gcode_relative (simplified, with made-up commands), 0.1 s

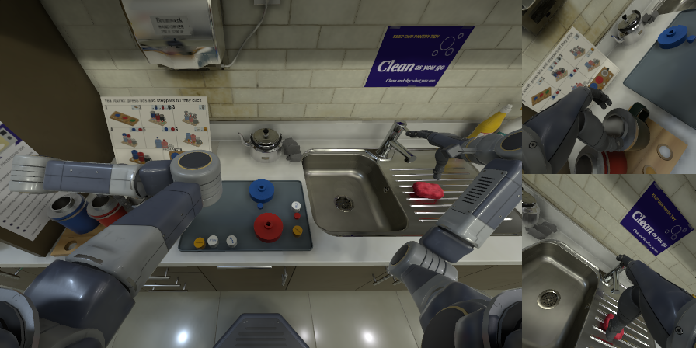R 540 -483 223, 21 0 -98, 98 1 21, 96, tips -12 -11 117, 26 138 102, 4 140 113, -16 134 108, -36 121 88. L 462 374 160, 0 0 -100, -94 33 0, 68, tips 15 -5 124, 24 -88 125, 6 -89 125, -10 -40 66, -21 -39 60. Base. Head 0 49. Camera 113 0 650, 66 0 -75, 0 -100 0

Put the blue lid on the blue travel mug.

T2 G91 G1 X4.5 Y-17.5 Z4.0 A0.2 B0.0 C0.9 S68.4
